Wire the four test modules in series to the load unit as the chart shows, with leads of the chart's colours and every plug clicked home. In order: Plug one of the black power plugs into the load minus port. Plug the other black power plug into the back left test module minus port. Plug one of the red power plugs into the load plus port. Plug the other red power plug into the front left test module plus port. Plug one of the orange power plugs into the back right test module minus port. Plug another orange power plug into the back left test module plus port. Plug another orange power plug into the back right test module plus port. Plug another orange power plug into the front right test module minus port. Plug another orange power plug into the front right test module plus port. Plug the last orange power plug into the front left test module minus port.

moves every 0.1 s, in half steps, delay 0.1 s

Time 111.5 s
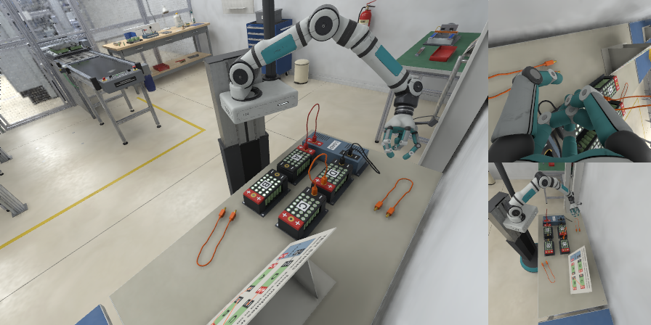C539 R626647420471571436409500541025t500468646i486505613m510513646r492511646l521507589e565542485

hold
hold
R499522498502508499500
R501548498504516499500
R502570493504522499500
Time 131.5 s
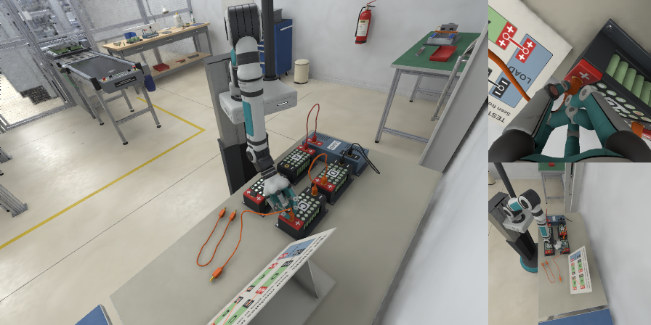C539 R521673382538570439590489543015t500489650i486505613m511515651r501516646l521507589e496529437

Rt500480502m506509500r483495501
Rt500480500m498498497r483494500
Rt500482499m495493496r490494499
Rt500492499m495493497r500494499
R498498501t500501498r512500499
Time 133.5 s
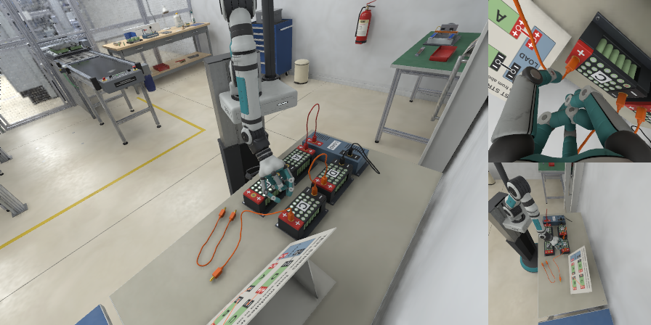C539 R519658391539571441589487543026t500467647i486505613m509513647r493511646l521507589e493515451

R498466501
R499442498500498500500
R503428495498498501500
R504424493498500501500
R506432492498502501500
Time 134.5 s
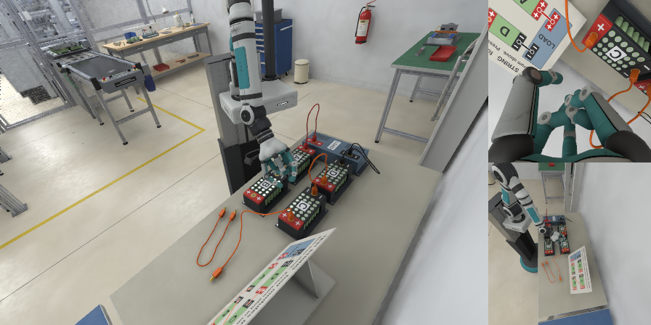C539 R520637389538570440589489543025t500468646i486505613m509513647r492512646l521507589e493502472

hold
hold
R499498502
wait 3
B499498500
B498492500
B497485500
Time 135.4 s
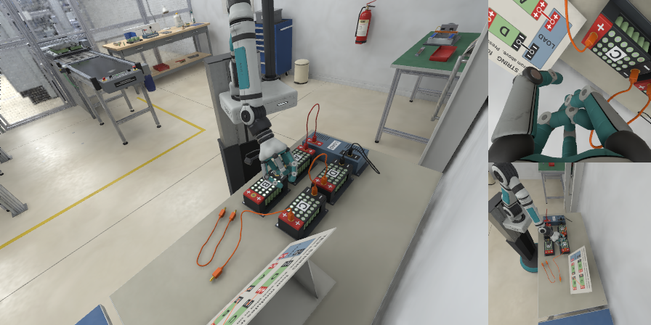C539 R520637389538570440589489543025t500468646i486505613m509513647r492512646l521507589e492502472

B496477500
B495471500
B493464500
B492458500
B491453500
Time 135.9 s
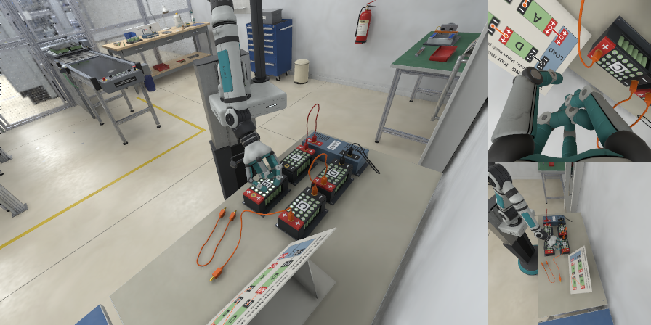C539 R505637386538570440589489543025t500468646i486505613m509513647r492512646l521507589e479502469

B490449500
B489444500
B489441500
B488439500
B488437500
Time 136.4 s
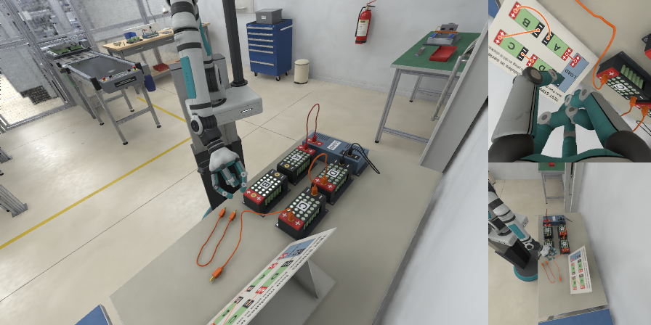C539 R476637380538570440589488543025t500468646i486505613m509513647r492512646l521507589e451502464

B488436500
B488436501
B488437501
B488438500
B489441500
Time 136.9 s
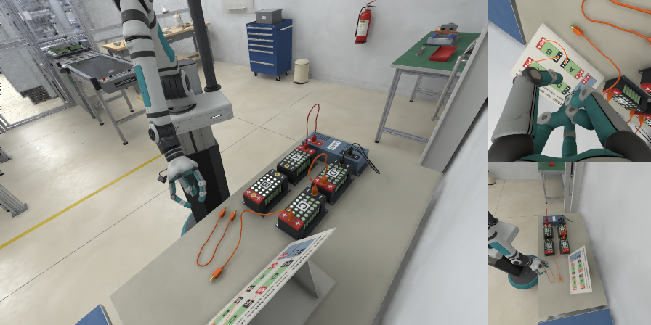C539 R442637374538570440589488543025t500468646i486505613m509513647r492512646l521507589e417502457

B489445500
B490449500
B491453500
B492459500
B493465500
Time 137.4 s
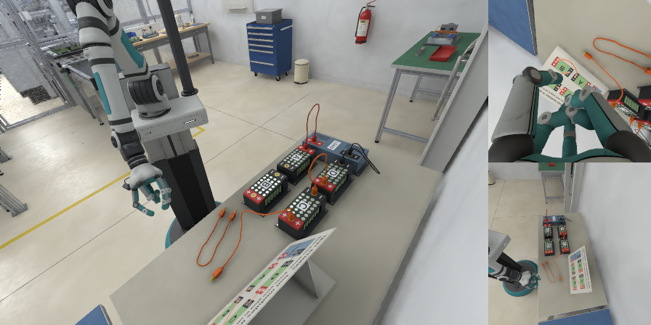C539 R413637369538570440589488543025t500468646i486505613m509513647r492512646l521507589e388502452

B494471500
B496478500
B497485500
B499493500
hold
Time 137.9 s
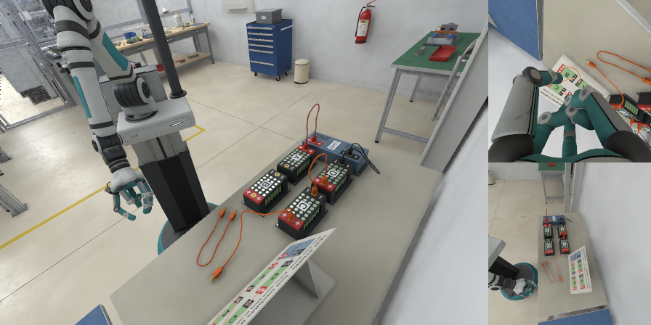C539 R401637366538570440589488543025t500468646i486505613m509513647r492512646l521507589e374502449

hold
hold
hold
hold
R506506500505514488500
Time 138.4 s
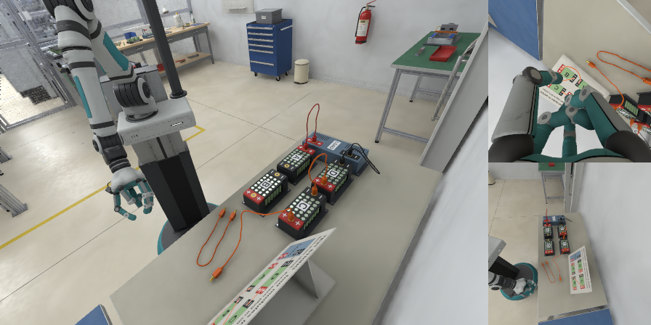C539 R401637366538570440589488543025t500468646i486505613m509513647r492512646l521507589e373502449

R519514501511528479500
R529520501513538472500
R533522500516546465500
R535524499515550463500
R535526499515552463500
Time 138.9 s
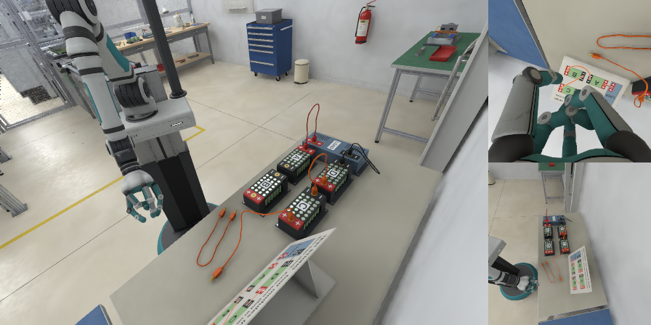C539 R408642366535568436592463511025t500468646i486505613m509513647r492512646l521507589e377504444

R537526499513552463500
R537524501513552463500
R537524501511552462500
R537526501509552463500
R537526501507552465500
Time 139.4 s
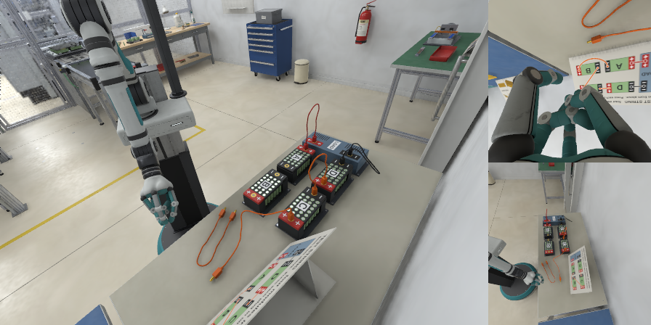C539 R418649365525566429568436465025t500468646i486505613m509513647r492512646l521507589e389510438

R537526501505552465500
R537524499503552464500
R537526499502554462500
R539526500501554463500
R539526500501554463500
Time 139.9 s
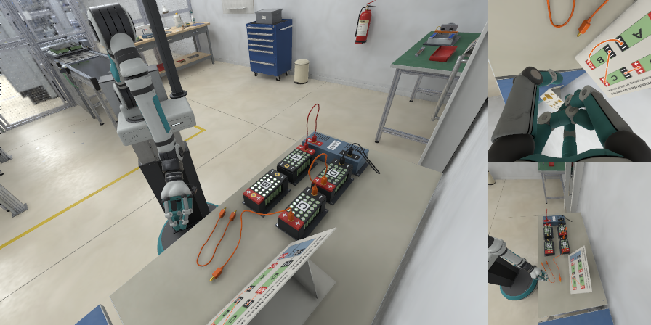C539 R429657364510563423519422440025t500468646i486505613m509513647r492512646l521507589e405518435

R539526498498556461500
R539526498496556460500
R541526498493558458500
R541528498493560456500
R541530498491560457500
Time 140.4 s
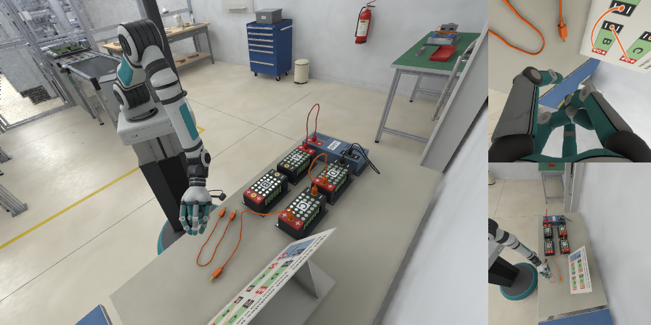C539 R440664363491560420458425449025t500468646i486505613m509513647r492512646l521507589e420529435

R542530495488560456500
R542530495488562454500
R540530494488564454500
R537530492488562456500
R535530491488560456500
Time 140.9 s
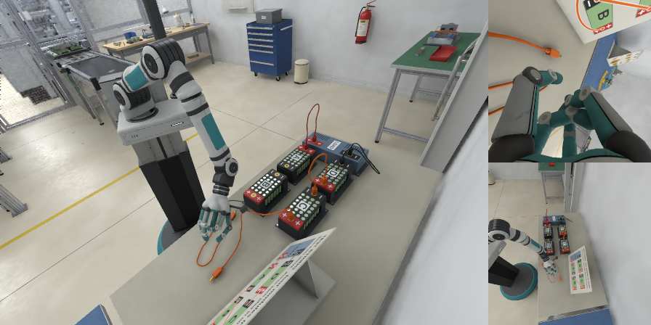C539 R451673361470559425413450495025t500468646i486505613m509513647r492512646l521507589e433543436

R532530489488560456500
R528532489489560457500
R523532486490558461500
R516530483491554465500
R510524485492544471500
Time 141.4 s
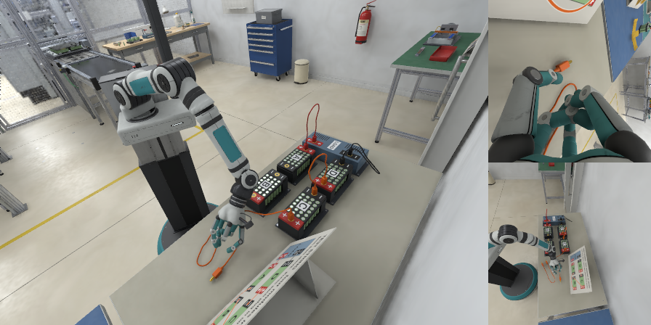C539 R459682358456566440414487549025t500468646i486505613m509513647r492512646l521507589e438557433

R503518489494534479500
R501508496496518486500
hold
hold
R496498501
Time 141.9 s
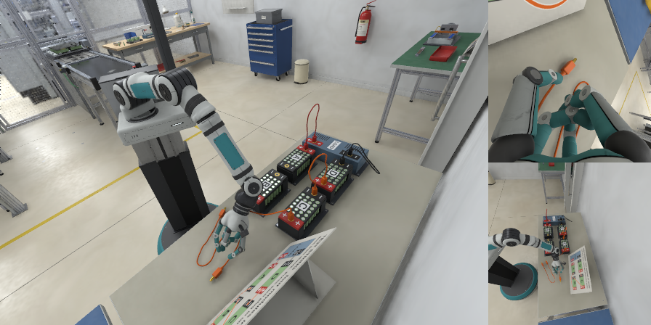C539 R460686356453571447425500566025t500468646i486505613m509513647r492512646l521507589e438563431

hold
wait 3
R496496499
hold
R498498501
hold
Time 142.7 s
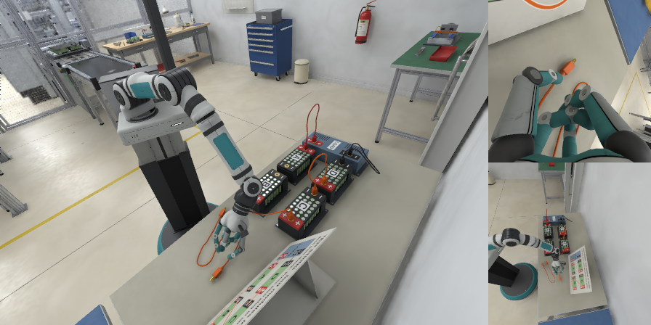C539 R460686356454571447425500566025t500468646i486505613m509513647r492512646l521507589e438563431

R490508492500502500500
R476524473499502502500
R465534462497502503500
R468534463497500503500
R474528474497500503500
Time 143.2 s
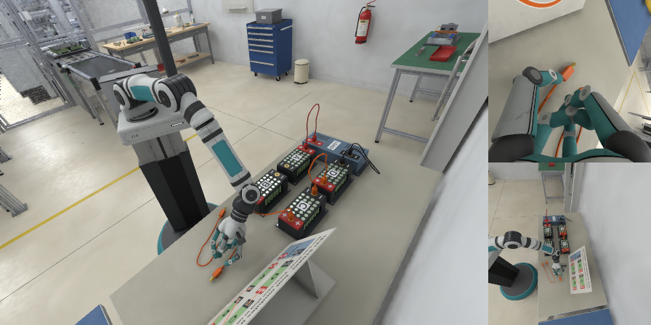C539 R456691351452569447426500567025t500468646i486505613m509513647r492512646l521507589e437569428

R484526486497500503500
R494520491
R498514494
R499506496
Rr498500501
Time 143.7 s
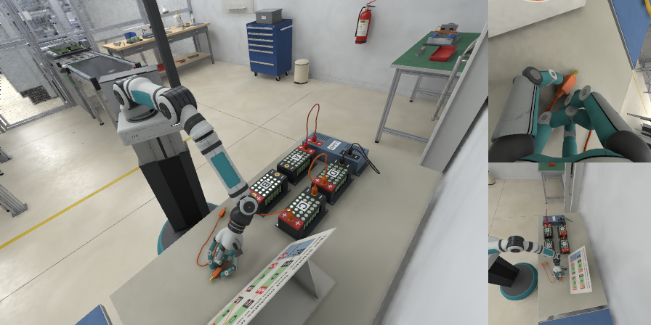C539 R453697346450567445426499567025t500468646i486505613m509513647r493512646l521507589e436577425

Rr495499502
Rr493499503
Rr490499504
Rr488499504
Rt500512500m494492498r493500501
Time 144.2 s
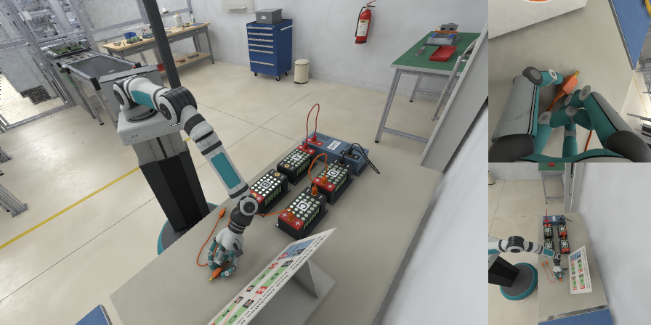C539 R453697346450567445426499567024t500468646i486505613m509513647r494511647l521507589e436577425

Rt500515503r502492497
Rt500516502r510483488
R498502501498500499500t500519498
Rt500526491m493492496r509486489
R495502503500500500500t500535481m494493497
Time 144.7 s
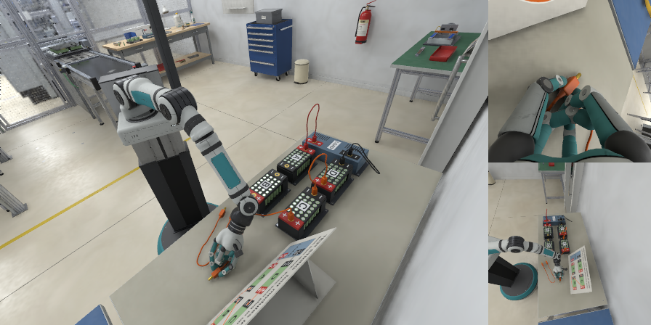C539 R453697346450567445426500567011t500479651i486505613m507509647r495507645l521507589e436577425

Rt500536479m490489493
Rt500536478m487484488
Rt500536478m488482487
Rt500536477r508481488
hold
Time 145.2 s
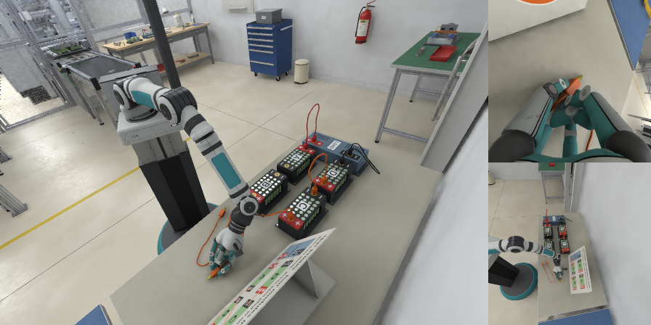C539 R454697346451567444426500567012t500485652i486505613m506513650r495512647l521507589e436577425

hold
R497472505505496505500
R498438509509486510500
R508400516515468525500
R513382527521450542500
R522376538524438554500
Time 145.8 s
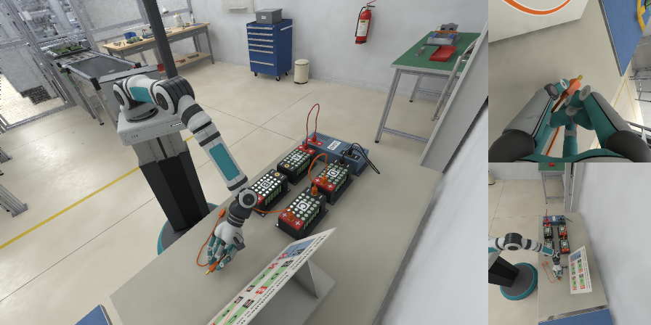C539 R454686348451566443419489557013t500486652i486505613m506514650r494512647l521507589e435566427

R526386545525432557500
R538408556527430557500
R545426569527430557500
R552446579525430556500
R555462583522430554500
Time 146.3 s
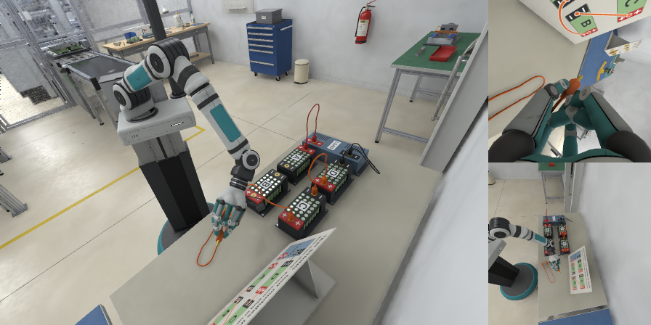C539 R464659361461558429421439494013t500486652i486505613m506514650r494512647l521507589e435542441

R555476585521428555500
R555484585519426555500
R553488585517426556500
R553488583512426555500
R551490584508424554500
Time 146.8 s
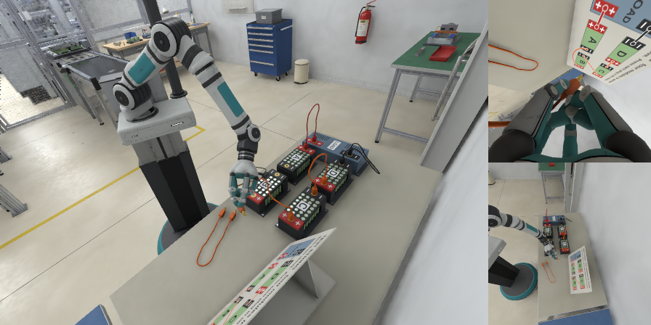C539 R480652383483557420483418445013t500486652i486505613m506514650r494512647l521507589e437532456

R549492586504424553500
R548494587500424554500
R546496587498424554500
R544498588495424553500
R541500586493422552500
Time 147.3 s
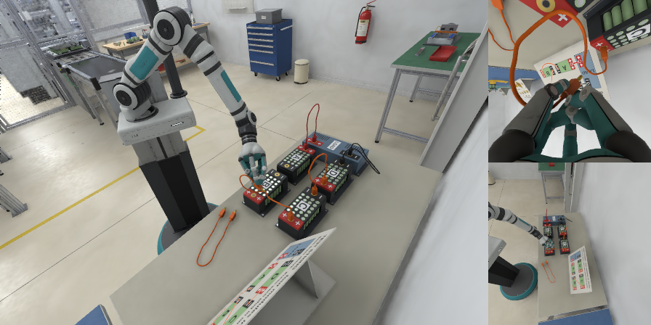C539 R495651406512558420561432459013t500486652i486505613m506514650r494512647l521507589e436527469

R539502587490422550500
R540504589490422548500
R540510589489420546500
R539514585487420545500
R534526576486422543500
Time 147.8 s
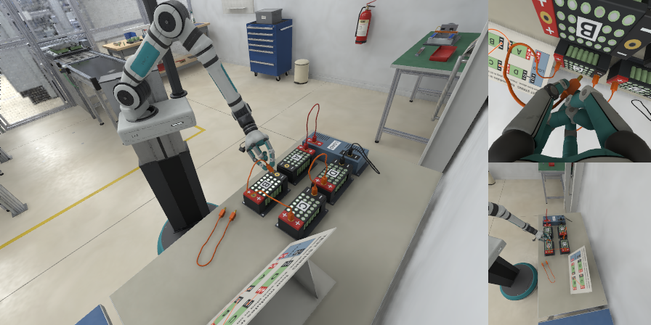C539 R508653430539564433592469524013t500486652i486505613m506514650r494512647l521507589e435523477

R529538563488426540500
R518548537491440536500
R507548513493456527500
R501532502496476516500
hold
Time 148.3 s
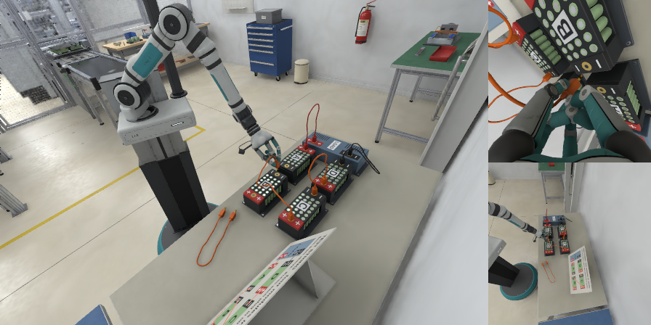C539 R515664444549573453566504575013t500486652i486505613m506514650r494512647l521507589e438526478

hold
R496496499500500500500
hold
hold
R499506502493500504500
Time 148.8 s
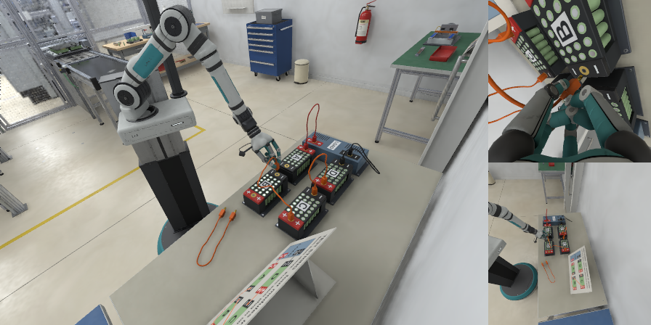C539 R515665444549574454563506577013t500486652i486505613m506514650r494512647l521507589e438527477

R499514502488500509500
R499514502489500507500
R498510501
R498508501
R498510501
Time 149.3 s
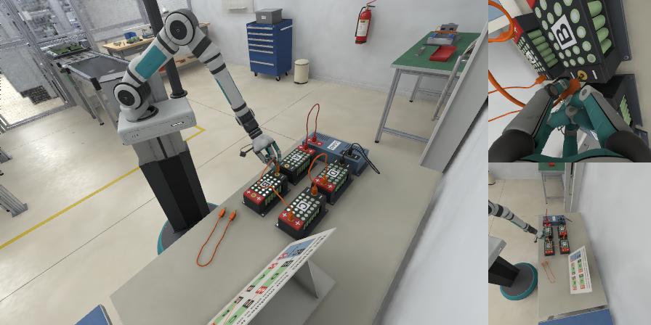C539 R515668444546573450563514577013t500486652i486505613m506514650r494512647l521507589e441530479

R496516501
R496518501
R496522501
R498526501
R498524501
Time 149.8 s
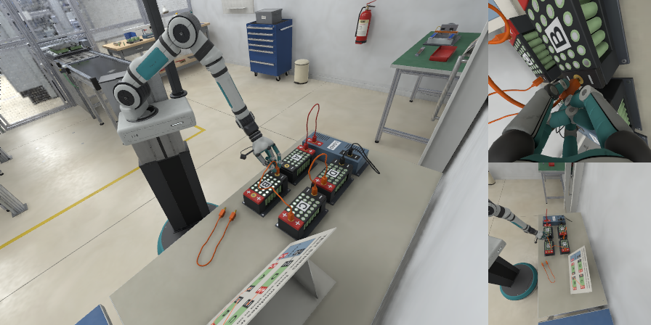C539 R515672444546573449563514577013t500486652i486505613m505514649r494512647l521507589e443533479

R496526501
R498522501
hold
R499510502
R501502504
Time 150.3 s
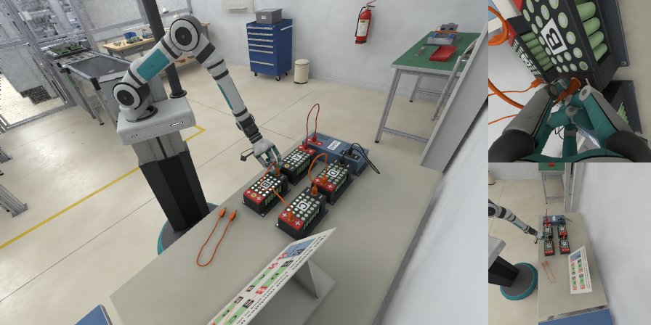C539 R515674444546572449563514576012t500485652i486505613m504513649r493511647l521507589e445535479

hold
hold
Rt500498500m502495497r499498498
Rt500483501m514503501r497500499
Rt500481501m516502500r495501498
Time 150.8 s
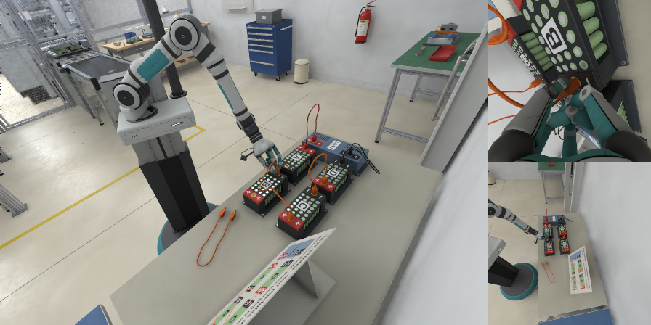C539 R516674445546573449563514576014t500482653i486505613m506512648r492511647l521507589e444535479

Rt500480501m515502500
R496496499t500480499m499501498r500501501
Rt500489498m491501497r502500501
Rt500499498m485501497
Rt500508497m493499499r502499500
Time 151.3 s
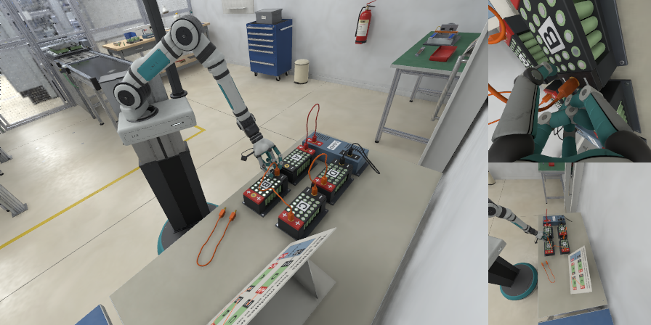C539 R516674445546573450563514577037t500454652i486505613m512514646r490512646l521507589e444535479

Rt500510496m500499501
Rt500508496
Rm502499501
Rt500502499
R495494503
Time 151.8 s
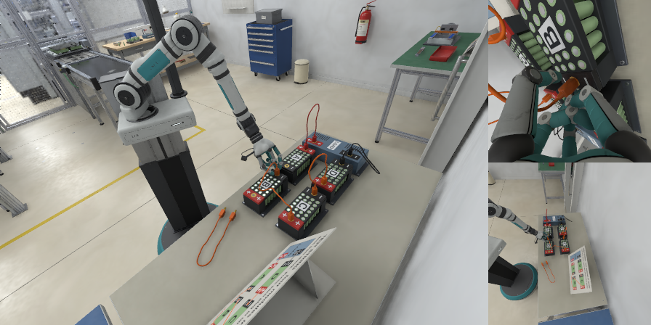C539 R516674445546573450563514577027t500466647i486505613m509513647r491511646l521507589e444535479

R485478521502498499500
R472460536506496498500
R459444532514496498500t500501500
R452434515524500498500t500501499
R453426487534506497500t500501499
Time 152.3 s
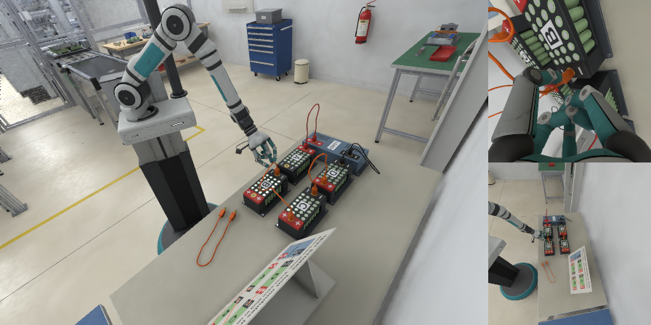C539 R509665451547576456561507579026t500467647i486505613m509513647r492511646l521507589e438527481

R454424467541510498500t500501499
R448434445548516500500
R439448431552522503500
R435466424554524502500
R433480425554524502500
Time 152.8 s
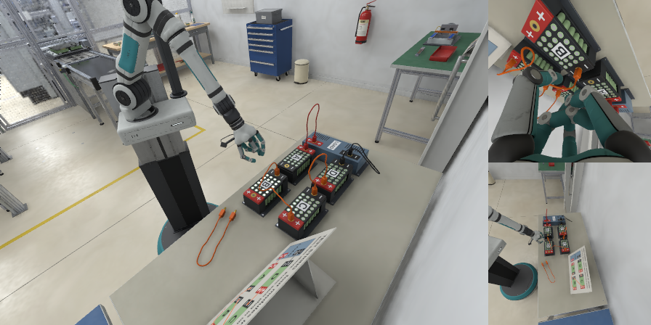C539 R496648440544588484571476566025t500469646i486505613m509513647r492511646l521507589e416509470

R431492425552524503500
R430496423551522505500
R427498418550522508500
R421500413550522510500
R414502407551524512500
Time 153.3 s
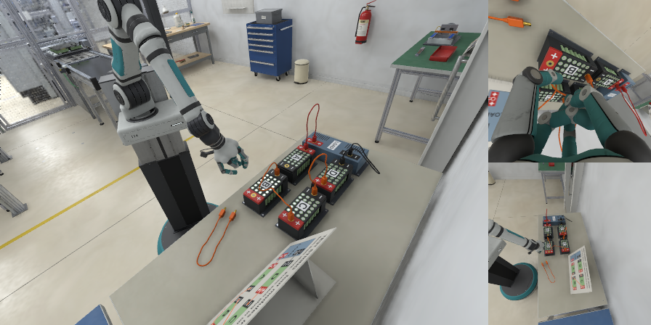C539 R477647420541590518584456532025t500469646i486505613m509513647r492511646l521507589e407509453

R408508402550526516500
R412526407546528519500
R421546419541528522500
R439566440537526523500
R456578460533522522500
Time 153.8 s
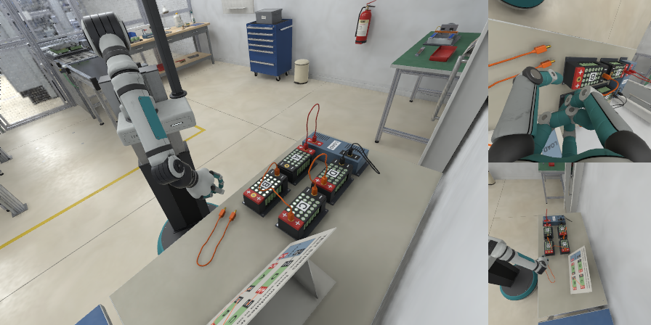C539 R455654397535582546593465491025t500469646i486505613m509513647r492511646l521507589e402522428

R471586477528520522500
R482588488526518522500
R488586495526518520500
R491582498522518519500
R494568502517514516500
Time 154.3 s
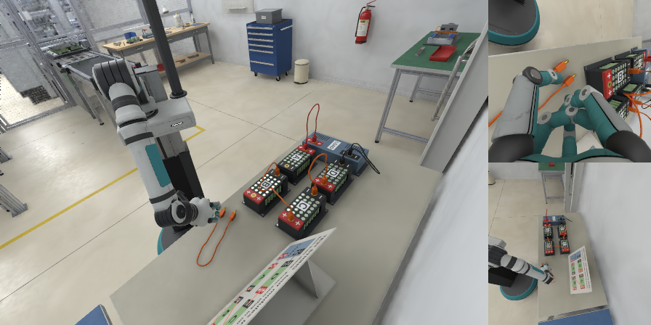C539 R449677392529573561594490468025t500469646i486505613m509513647r492511646l521507589e404547411

R496552501512510513500
R496528501506506507500
hold
hold
hold
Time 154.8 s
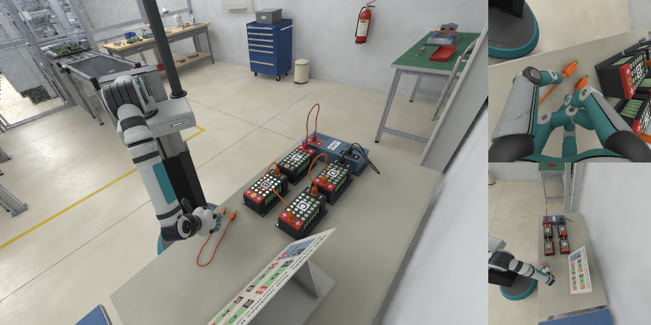C539 R449686392527571565592500461025t500469646i486505613m509513647r492511646l521507589e406560407

hold
hold
R500498500
hold
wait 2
R509512525502500499500
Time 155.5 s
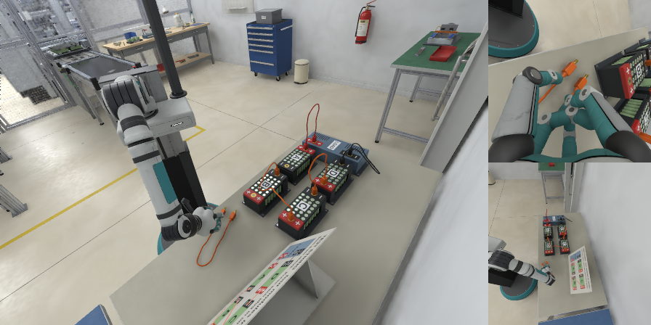C539 R449686392528571565592500461025t500469646i486505613m509513647r492511646l521507589e406560407

R518526545506500498500
R520534551506500498500
R513532542504502499500
R508528529503500497500
R501524518503500497500
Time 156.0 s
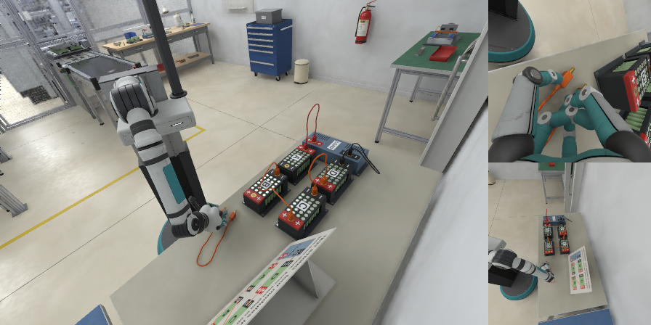C539 R453693401528568567592500461025t500469646i486505613m509513647r492511646l521507589e410564408

R496516509
R493510506502500499500
hold
Rr498500501
Rr495501502
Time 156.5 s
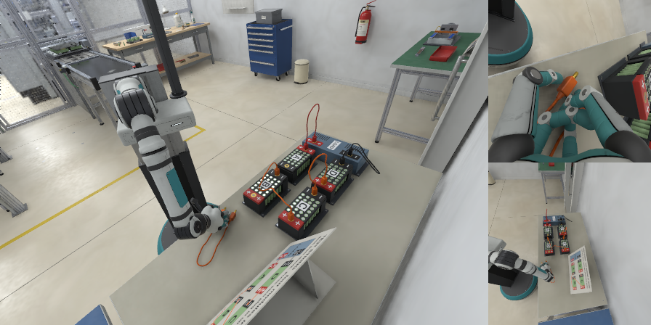C539 R453697404529566569592500461024t500469646i486505613m509513647r494511646l521507589e411568407

Rr493501503
Rt500510500m494492499r496499502
Rt500515503r502494500
Rt500516502r509484491
Rt500519498r508485490
Rt500525491m494494496
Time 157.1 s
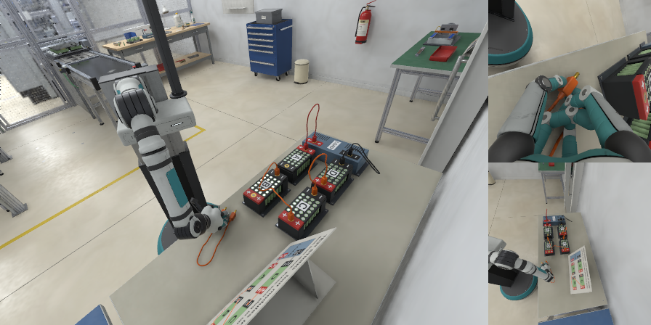C539 R453697404529566569592500461012t500479651i486505613m508508648r495508646l521507589e411568407

Rt500534482m490491492
Rt500536479m487487489
Rt500536479m486483487
Rt500535478m488482487
Rt500536477r508482489
